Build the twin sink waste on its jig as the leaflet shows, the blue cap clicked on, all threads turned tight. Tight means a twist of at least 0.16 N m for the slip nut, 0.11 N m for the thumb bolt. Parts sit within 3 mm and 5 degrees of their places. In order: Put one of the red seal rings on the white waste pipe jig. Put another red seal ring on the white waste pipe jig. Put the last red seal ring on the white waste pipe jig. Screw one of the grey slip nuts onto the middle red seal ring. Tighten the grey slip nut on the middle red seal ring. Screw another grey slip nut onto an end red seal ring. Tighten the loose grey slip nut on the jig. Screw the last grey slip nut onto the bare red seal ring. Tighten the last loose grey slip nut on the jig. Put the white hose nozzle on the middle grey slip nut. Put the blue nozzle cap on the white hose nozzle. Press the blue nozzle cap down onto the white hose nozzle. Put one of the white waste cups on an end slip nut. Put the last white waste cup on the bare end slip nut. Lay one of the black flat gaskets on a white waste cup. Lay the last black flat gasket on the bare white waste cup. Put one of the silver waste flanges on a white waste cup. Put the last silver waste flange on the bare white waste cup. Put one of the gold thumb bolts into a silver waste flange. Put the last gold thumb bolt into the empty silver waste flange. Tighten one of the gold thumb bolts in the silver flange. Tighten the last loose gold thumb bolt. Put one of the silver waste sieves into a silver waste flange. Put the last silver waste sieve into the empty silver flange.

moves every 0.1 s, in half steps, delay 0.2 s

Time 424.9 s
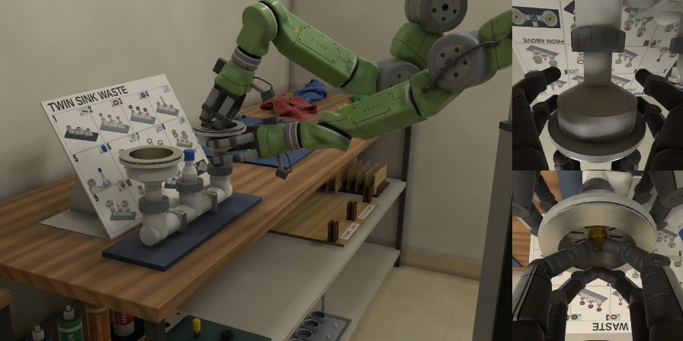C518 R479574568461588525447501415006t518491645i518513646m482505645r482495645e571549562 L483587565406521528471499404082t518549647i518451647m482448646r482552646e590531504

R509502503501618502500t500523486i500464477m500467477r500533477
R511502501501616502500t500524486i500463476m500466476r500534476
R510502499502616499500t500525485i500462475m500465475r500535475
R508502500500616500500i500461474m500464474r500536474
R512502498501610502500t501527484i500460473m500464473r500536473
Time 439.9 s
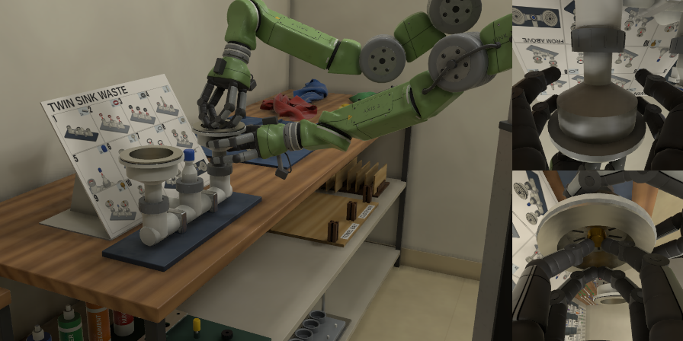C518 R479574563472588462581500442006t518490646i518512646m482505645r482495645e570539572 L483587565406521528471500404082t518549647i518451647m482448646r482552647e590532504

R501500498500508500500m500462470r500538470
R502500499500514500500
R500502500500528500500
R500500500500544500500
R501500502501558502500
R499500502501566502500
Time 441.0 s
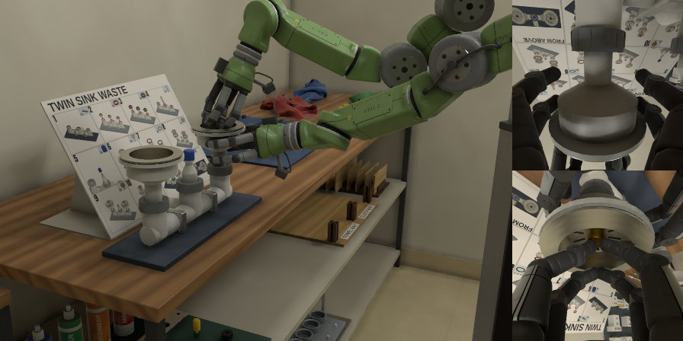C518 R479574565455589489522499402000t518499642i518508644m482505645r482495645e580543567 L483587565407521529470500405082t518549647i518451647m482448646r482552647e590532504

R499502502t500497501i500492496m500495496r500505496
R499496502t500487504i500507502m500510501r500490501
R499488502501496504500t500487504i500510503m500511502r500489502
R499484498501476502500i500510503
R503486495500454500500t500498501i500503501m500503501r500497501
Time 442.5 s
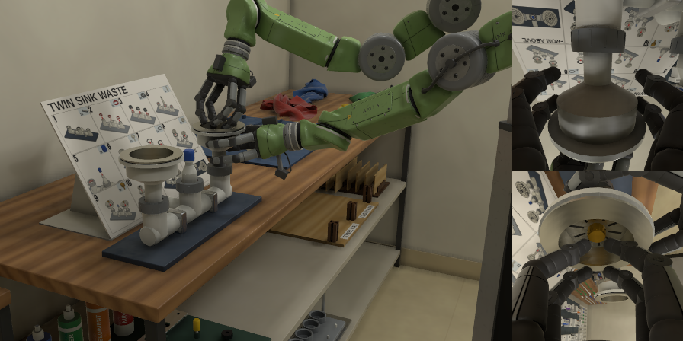C518 R479572563472588462581500441013t518486646i518515646m482514646r482486646e569538572 L483587565406521528471500404082t518549647i518451647m482448646r482552647e590532504

hold
R502506499
R502510499502498499500
R501510498
R501506498501500502500t500502500i500498500m500498500r500502500
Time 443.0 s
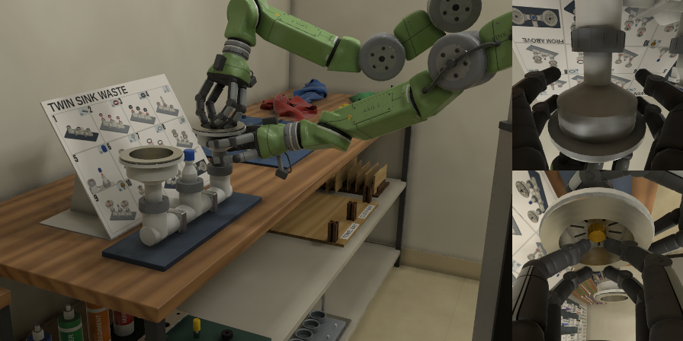C518 R479574563473588462581500441013t518486646i518515646m482514646r482486646e569538572 L483587565406521528471500404082t518549647i518451647m482448646r482552647e590532504

R504504499t500504500i500495500m500496500r500504500
Rt500504500
Rt500504500i500495500m500497501r500504501
Rt500505500i500494500m500496501r500504501
Rt500505500m500496500r500504500
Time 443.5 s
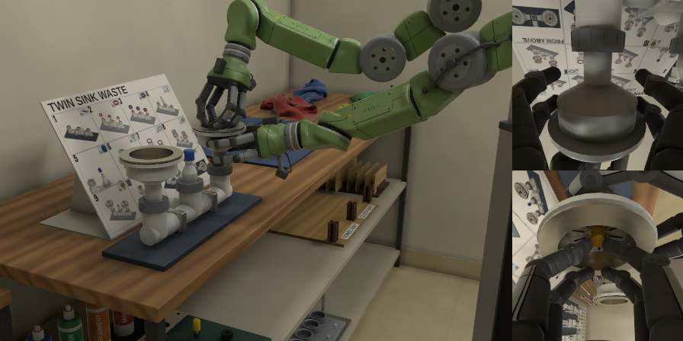C518 R479574563472588462581501442009t518488647i518513647m482511646r482489646e570538571 L483587565406521528471500404082t518549647i518451647m482448646r482552647e590531504

Rt500505500i500493499m500495500r500505500
Rt500502499i500495498m500498499r500502499
Rt500513493i500478489m500482491r500518491
R501506498t500525485i500463477m500467478r500533478
Rt501533478i500453465m500459467r500541467
R501504498500506500500
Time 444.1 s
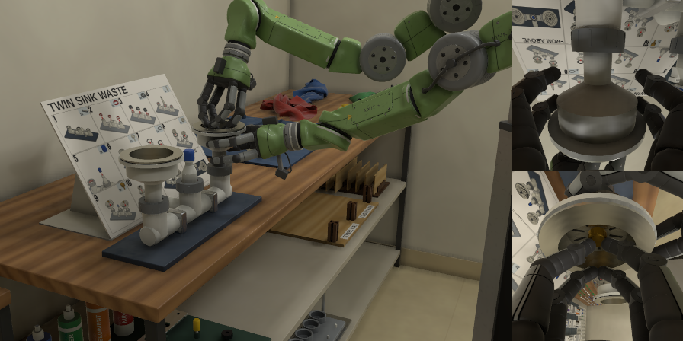C518 R479574563472588462581501442005t518491647i518512648m482505646r482495646e570538571 L483587565406521528471500404082t518549647i518451647m482448646r482552647e590531504

R502504499500516500500
R502504499500530500500
R500504500500544500500t501533478
R500504500499556502500
R499504502499566502500
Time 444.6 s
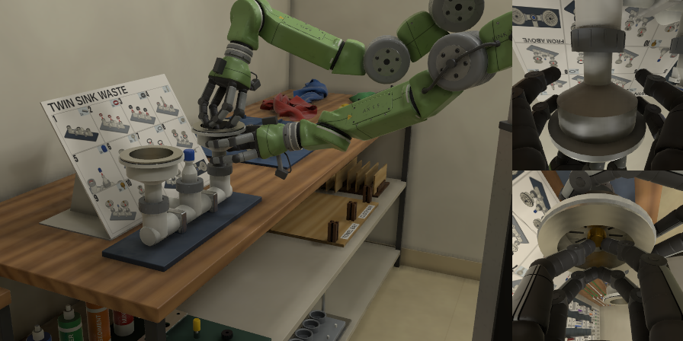C518 R479574564466589469568500427005t516490647i518512647m482505645r482495645e573540570 L483587565407521529470500405082t518549647i518451647m482449646r482552647e590532504

R499504504501570502500
R499504504501568502500
R499504504501556502500
R501502504501542502500i500456467m500461469r500539469
R503502503500524500500t503525484i500465478m500471479r500529479
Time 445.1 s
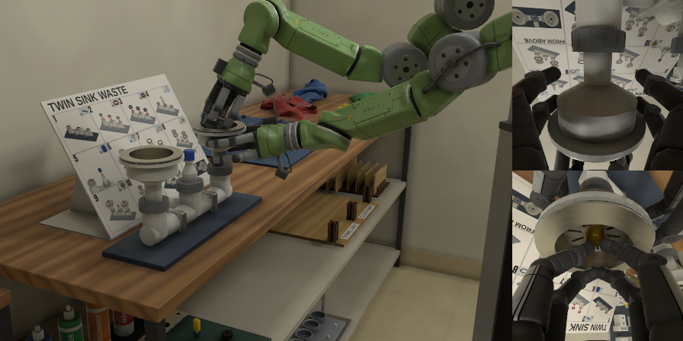C518 R478574565454588492518500402004t515490647i518510646m482505645r482495645e580543567 L483587565407521529470499405082t518549647i518451647m482448646r482551647e590532504

R505498503t503508494i500487493m500492494r500508494
R507492502502504499500t503495499i500505500m500510501r500490501
R507486502502498499500t503493500i500508501m500511502r500489502
R506482500500478500500t502492500i500508500m500510502r500490502
R503486497500454500500t501498500i500503500m500504501r500496501
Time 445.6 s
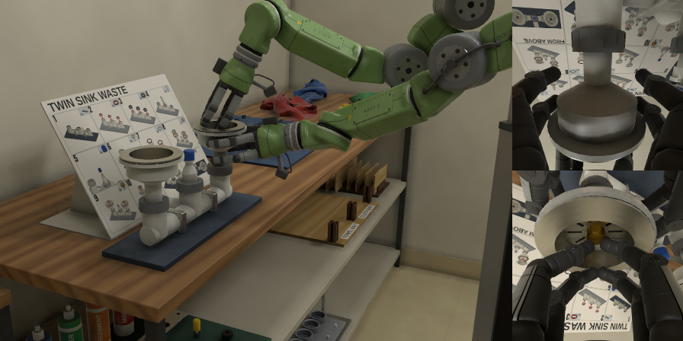C518 R478573566453588496509500400010t518487646i518513646m482511646r482489646e580543566 L483587565406521529470499404082t518549647i518451647m482448646r482552647e590532504

R503492495500444500500i500499500
R503498495500440500500t500502500
R505502494502430499500
R505500494500424500500
R505500496500438500500
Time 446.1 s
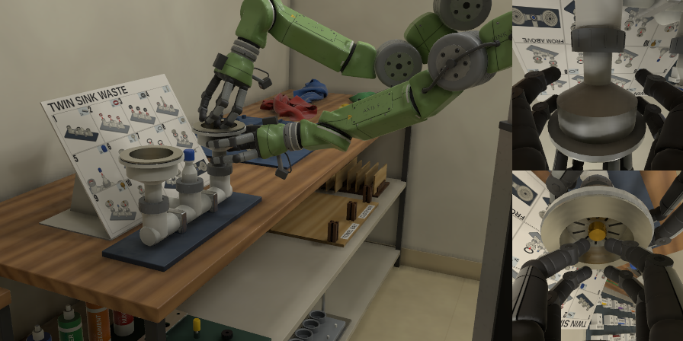C518 R478572564460588476552500414015t519485646i518515647m482515646r482485646e577541569 L483587565406521528471500404082t518549647i518451647m482448646r482552647e590532504

R503500497501460502500
R503500497501482502500
R504498499500494500500
hold
hold
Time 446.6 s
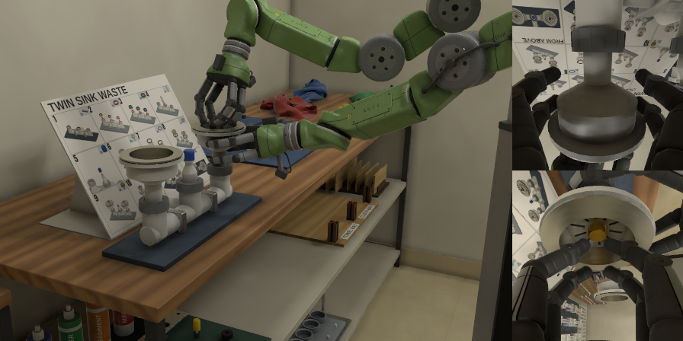C518 R479572563472588462581500442014t519485646i518515647m482515646r482485646e569538572 L483587565406521528471500404082t518549647i518451647m482448646r482552647e590532504

hold
R504504499
R504510499
R503510497
R501506498t500502500i500497500m500498500r500503500
Rt500504500i500495500m500495500r500505500
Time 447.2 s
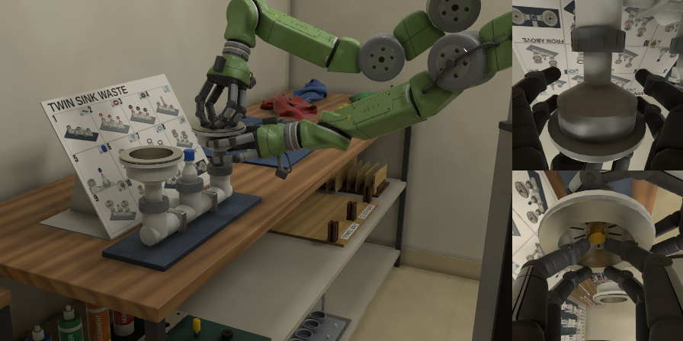C518 R479574563473588462581500442014t519485646i518515646m482515646r482485646e570538572 L483587565406521528471500404082t518549647i518451647m482448646r482552647e590532504

hold
Rt500504500i500495500m500496500r500505500
Rt500504500i500494500m500496500r500505500
Rt500505500m500495500r500505500
Rt500505500i500493499r500504500
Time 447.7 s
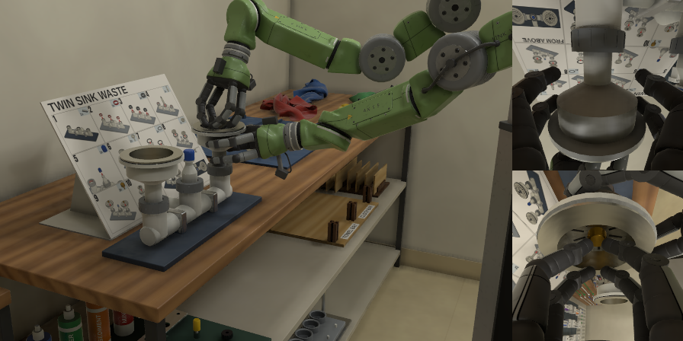C518 R479574563473588462581500442007t519489646i518512647m482510646r482491647e569538572 L483587565406521528471500404082t518549647i518451647m482448646r482552647e590531504

Rt500506498i500489495m500493497r500508497
Rt500517490i500471484m500476486r500524485
Rt500528481i500457469m500463472r500537471
R504504499500502500500t500531478i500453464m500460468r500540467
R502504499500508500500r500539469
R502502499500516500500
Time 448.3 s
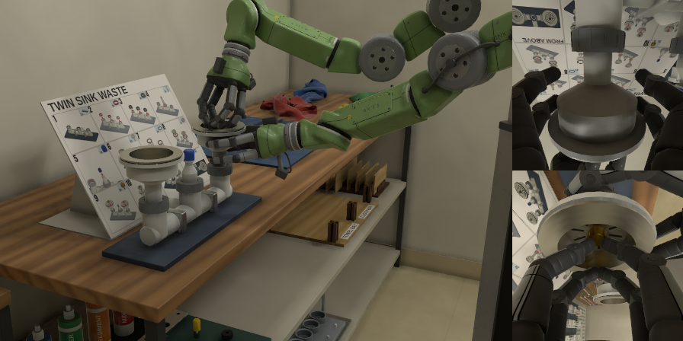C518 R479574563473588462581500442005t519491647i518512648m482505645r482496645e570538571 L483587565406521528471500404082t518549647i518451647m482448646r482552647e590531504

R500502500501528502500
R500502500501542502500
R499502502501556502500
R499502502501566502500
R499502504501570502500
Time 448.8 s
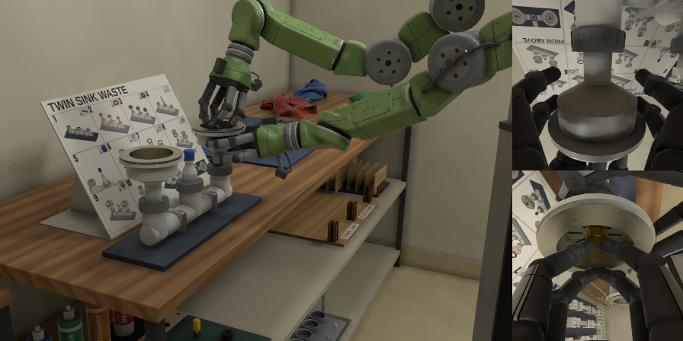C518 R479574564465589470564500423005t516489647i518510647m482505645r482496645e575541569 L483587565407521529470500405082t518549647i518451647m482448646r482552647e590532504

R500502506501568502500t503533478i500456466
R502500506501556502500
R502500506502542501500t503533479i500457468m500462470r500538470
R504500505502524499500t503525485i500466478m500471480r500529480
Rt503508495i500488494m500492495r500507495
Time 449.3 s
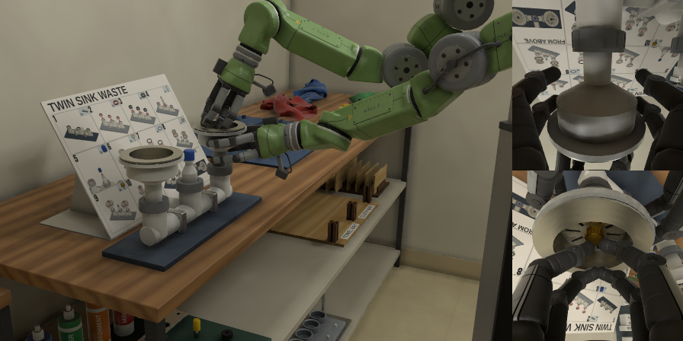C518 R478574565453588493515500401003t515490647i518509646m482505645r482496645e580543567 L483587565407521529470499405082t518549647i518451647m482448646r482551647e590532504

R507498504502504499500t503496499i500506500m500509501r500490501
Rt503493500i500508501m500511502r500488502
Rt502492501i500508501
Rt501496501i500507501
R501500498
